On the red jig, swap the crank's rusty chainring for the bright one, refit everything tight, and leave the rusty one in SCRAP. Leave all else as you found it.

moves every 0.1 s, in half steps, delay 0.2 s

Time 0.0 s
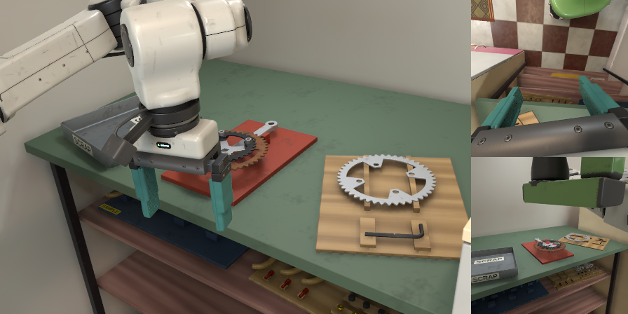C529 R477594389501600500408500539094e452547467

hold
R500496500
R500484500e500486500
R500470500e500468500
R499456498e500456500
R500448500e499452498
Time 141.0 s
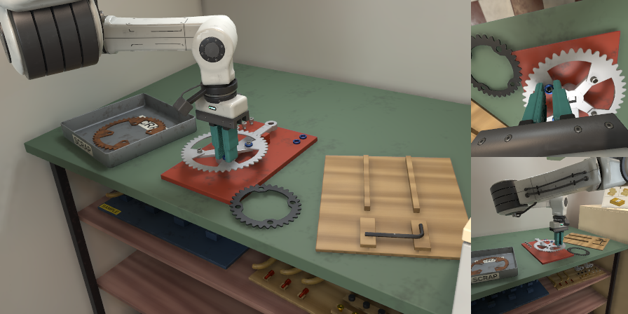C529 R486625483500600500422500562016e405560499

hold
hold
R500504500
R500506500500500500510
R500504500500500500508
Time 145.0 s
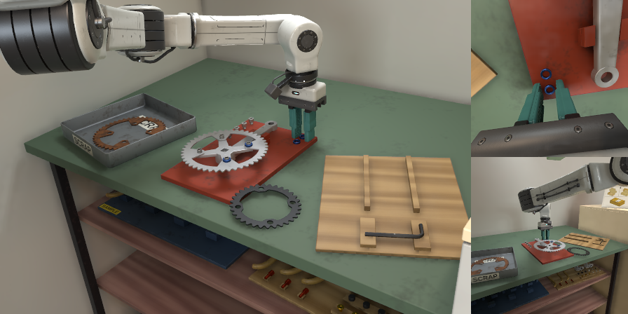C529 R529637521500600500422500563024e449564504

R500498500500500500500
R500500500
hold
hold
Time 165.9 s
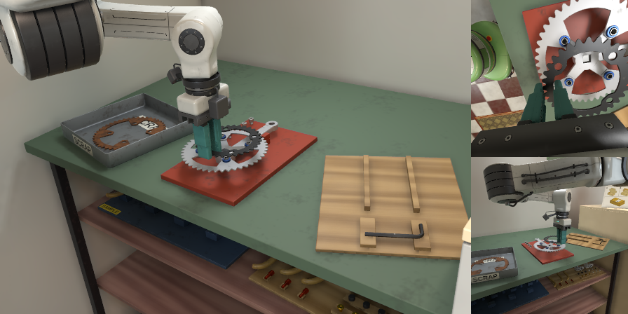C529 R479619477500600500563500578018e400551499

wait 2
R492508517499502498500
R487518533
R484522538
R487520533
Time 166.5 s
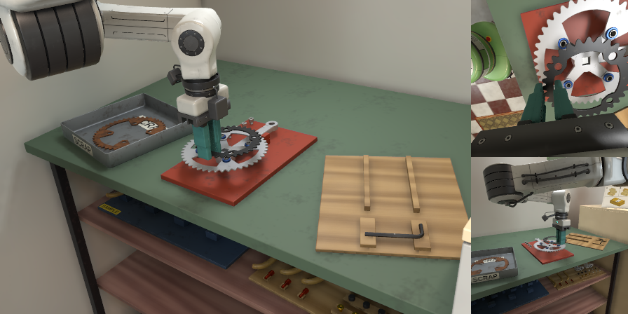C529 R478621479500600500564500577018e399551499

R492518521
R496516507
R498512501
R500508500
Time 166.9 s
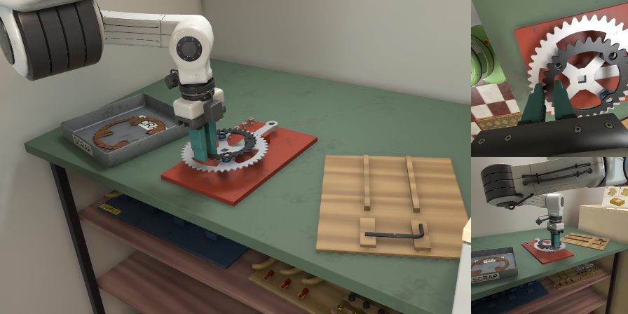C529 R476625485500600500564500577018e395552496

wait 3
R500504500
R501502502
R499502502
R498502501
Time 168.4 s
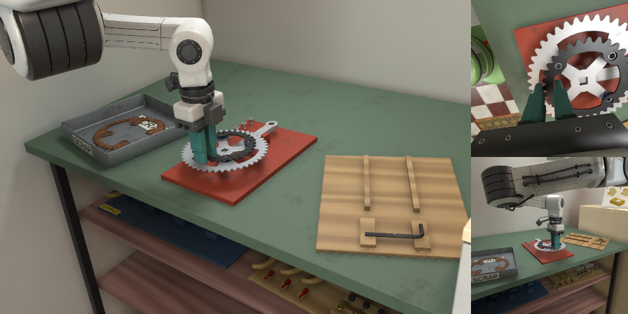C529 R476626485500600500564500577018e395553496

R500500500
hold
R500502500
R499504498
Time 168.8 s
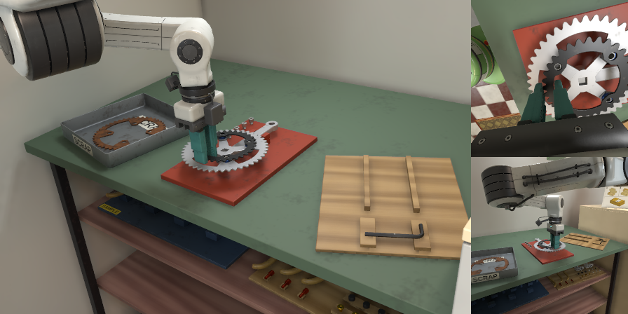C529 R476626485500600500564500577018e395553496

hold
hold
R503484503
R507466508
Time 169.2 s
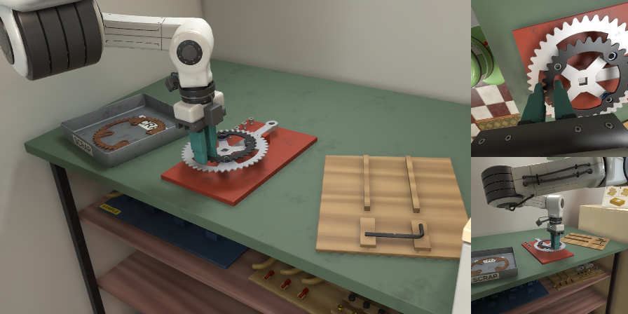C529 R476626485500600500564500577018e395553496

R518470520
R524488526
R519498522
hold
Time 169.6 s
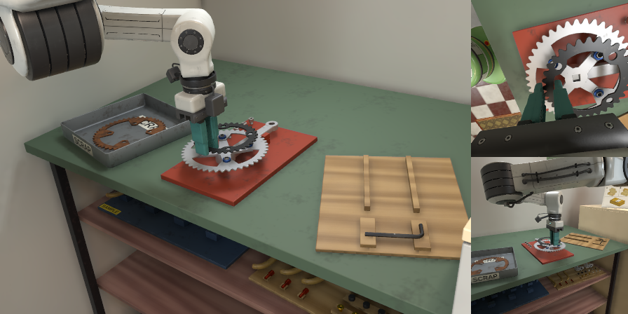C529 R477621487500600500565500576018e396551497

hold
hold
hold
R490504488
R483510476
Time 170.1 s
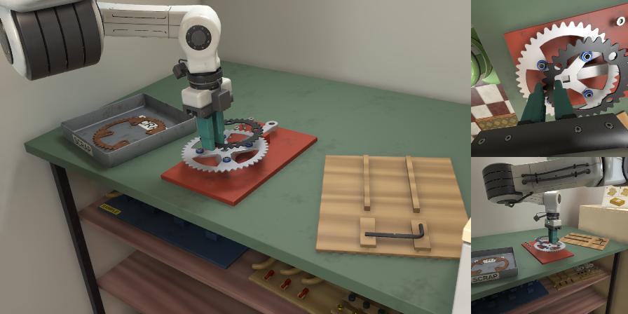C529 R480621490500600500565500576018e398551498

R480514475
R484514480
R490514488e497500497
R496512495e502500499
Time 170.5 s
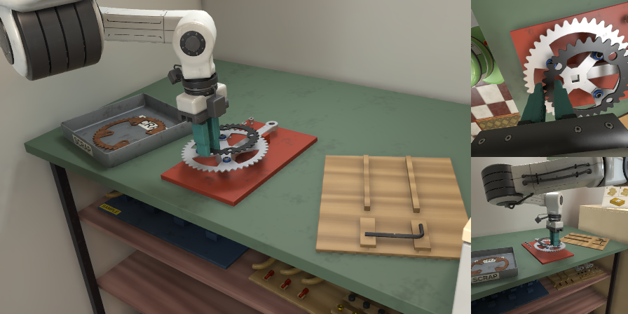C529 R477623487500600500565500576018e396552497

R500510500
R500508500500498500500
hold
hold
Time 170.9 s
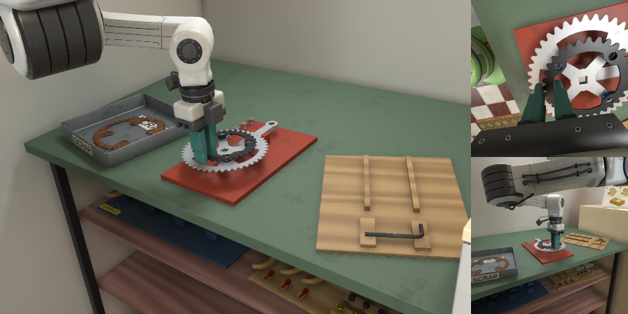C529 R476625485500600500564500576018e395552496

R501504502
R501502504
R499502502
hold
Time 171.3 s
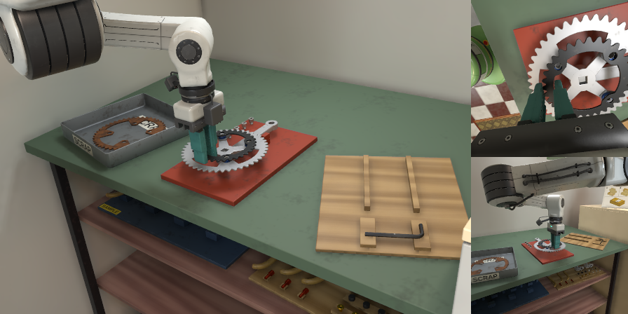C529 R476626485500600500564499577018e395553496

R498498499
R499498496
hold
R502500499
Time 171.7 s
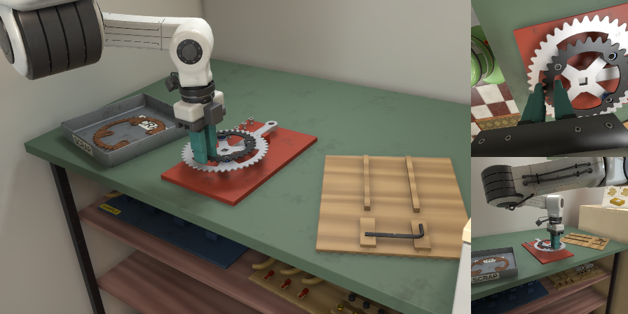C529 R476626485500600500564500577018e395553496

R504500499
R502500501
hold
R501500502
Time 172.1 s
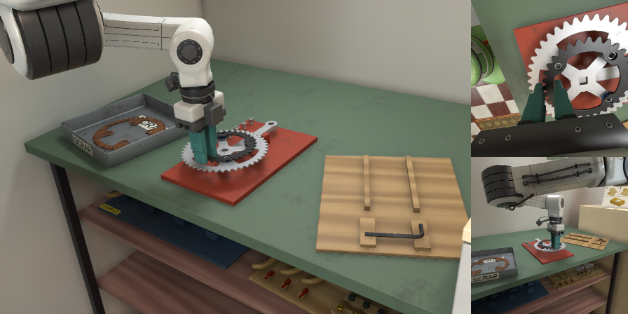C529 R476626485500600500564500577018e395553496

hold
R500500500
R499502498
hold
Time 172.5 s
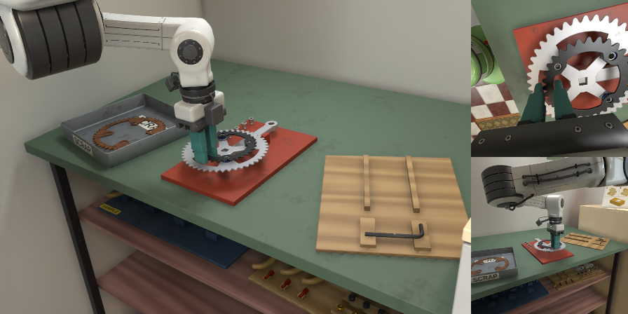C529 R476626485500600500564500577018e395553496

R499504498
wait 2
R501502502
R501500502
R499500502
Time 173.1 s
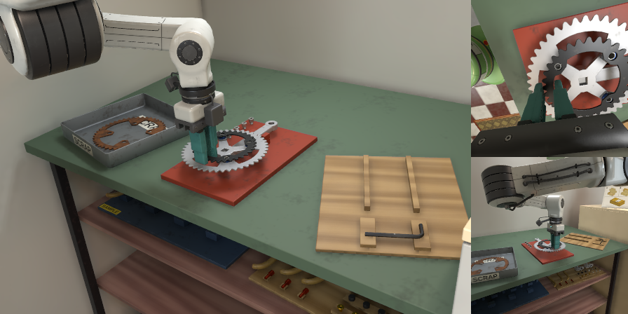C529 R476626485500600500564500577018e395553496

R496500501
R498500499
R499502496
R501502496
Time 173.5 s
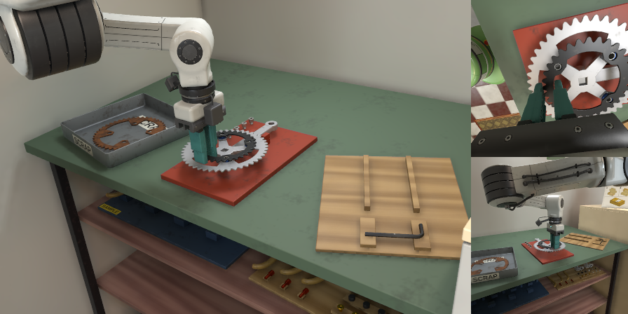C529 R476626485500600500564500577018e395553496

R503500495
R506500498
R504500501
R501500504
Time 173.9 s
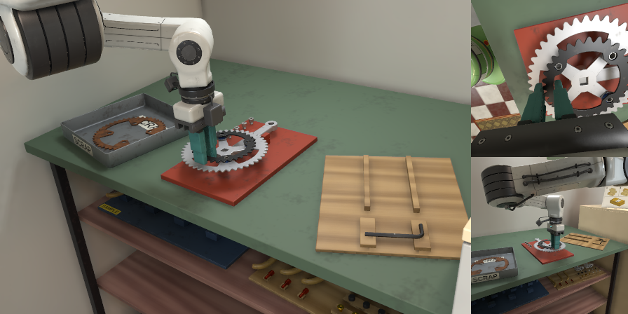C529 R475626485500600500564500577018e395553496

hold
R501502502
R499502498
hold
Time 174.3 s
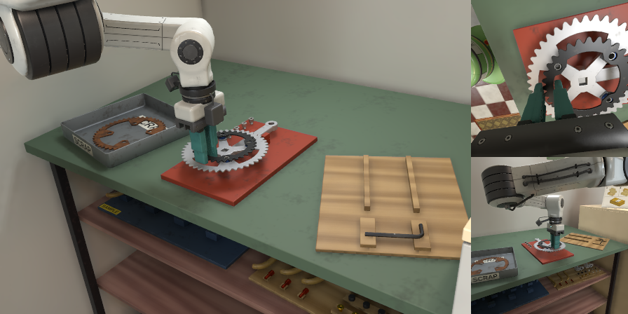C529 R476626485500600500564500577018e395553496

hold
hold
R499504498500500500510
hold
hold
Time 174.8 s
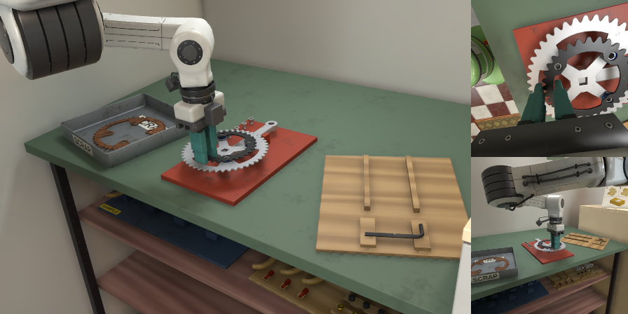C529 R476626485500600500564500577018e395553496

hold
R500500500
hold
hold
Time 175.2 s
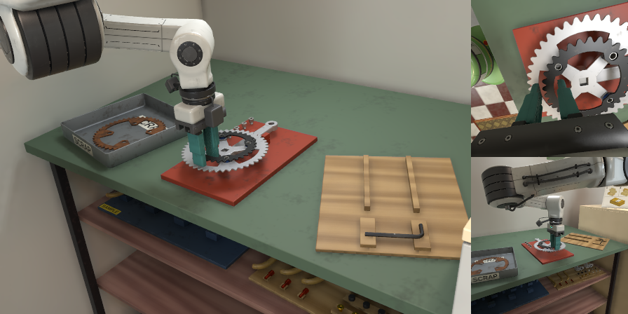C529 R476627485500600500564500577028e395553496

hold
R500482500500496500492
R501468502500490500500
R504464513500480500500
R510472526500472500500
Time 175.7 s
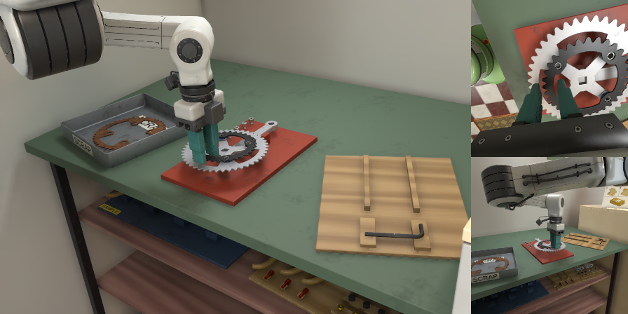C529 R476625485500600500563500578028e395553496

R519484542500466500500
R522494554500462500500
R524500560500462500500
R524500560500464500500
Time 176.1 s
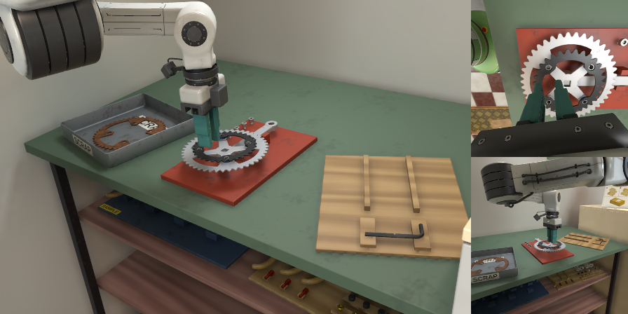C529 R479619492500600500544500590020e396551497

R524500560500464500500e529500512
R526500559500462500500e527498513
R524500560502462499500
R524500560502462499500
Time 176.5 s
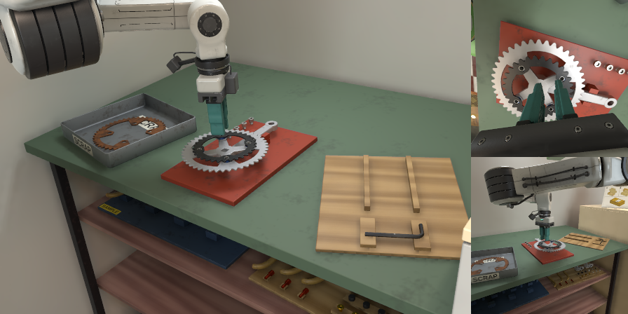C529 R483619503500600500522500598020e401552499

R524500560500464500500
R524500560500464500500
R524498560500464500500
R524498560502462501500
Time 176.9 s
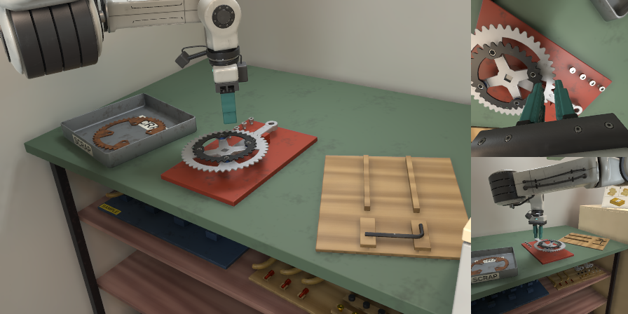C529 R488619516500600500494500600020e407553501

R526500559502462501500e537496512
R523500558502462499500e539496512
R524498560500464500500e538498510
R523500558500464500500e540498509
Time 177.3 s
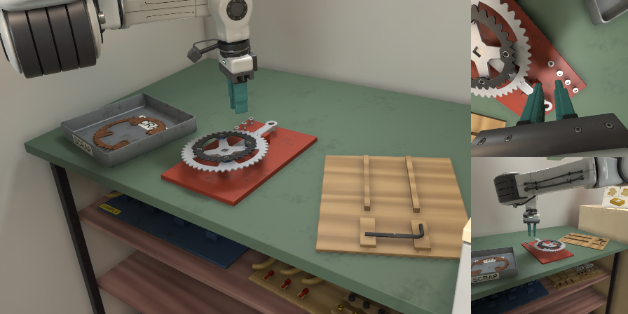C529 R494620530500600500464500593020e415554504

R522506554502464499500
R518512547502462499500
R510530528500464500500
R506544513500466500500
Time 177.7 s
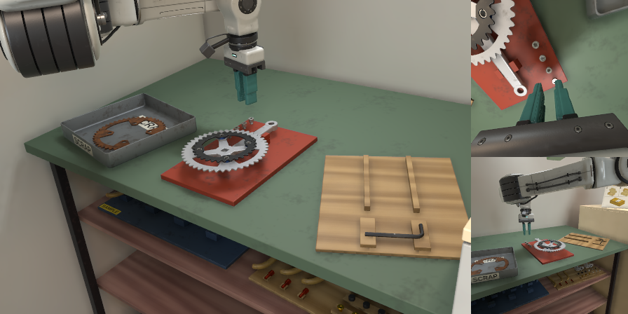C529 R499620542500600500440500580020e424553506

R503542503502474499500
R500532500502482499500
R498516499500490500500
hold
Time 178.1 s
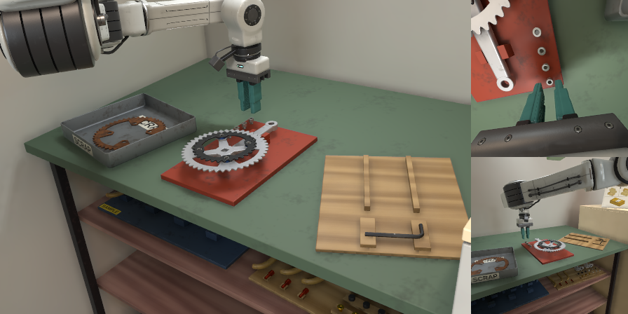C529 R500627544500600500425500566020e428558506

hold
hold
R500510500
R502522499
R501524498
